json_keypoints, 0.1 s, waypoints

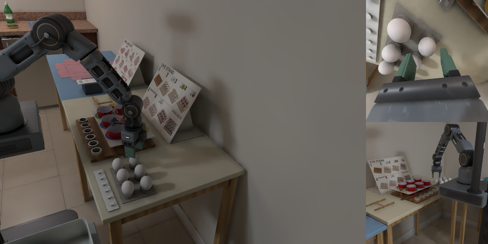R 487 -235 91, 0 -1 -100, 74 68 0, 54. Base. Camera 220 -1051 705, 44 75 -49, 88 -48 6
{"arm": {"points": [486.4, -234.5, 211.3, 459.7, -260.0, 91.3, 514.0, -210.3, 91.2]}, "base": [0.0, 0.0, 0.000]}

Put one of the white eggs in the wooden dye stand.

{"arm": {"points": [486.5, -234.2, 191.3, 459.6, -259.9, 71.4, 514.1, -210.4, 71.2]}, "base": [0.3, 0.0, 0.001]}
